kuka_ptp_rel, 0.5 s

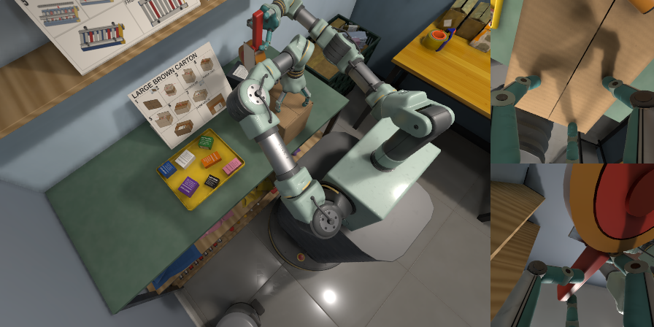R joints 90 20 -56 33 -61 116 -23, 609 -81 1235, -24 97 8, -97 -24 -4, 81, tips 0 10 123, 37 38 147, -72 42 146. L joints 120 -2 -104 88 -87 93 26, 421 -99 1023, 0 0 -100, 87 -49 0, 105, tips 0 60 147, 54 -30 146, -53 -30 146. Torso joints 306. Base. Camera 71 421 1782, 33 -24 -91, -68 -73 -5

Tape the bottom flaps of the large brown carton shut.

R: PTP_REL {A1 -1.25, A2 1.40, A3 0.95, A4 4.18, A5 0.84, A6 -2.35, A7 0.93}
R: GRIP(66.0)
L: GRIP(90.2)
L: SET_index({index_x -2.1, index_y -0.2, index_z 0.2})
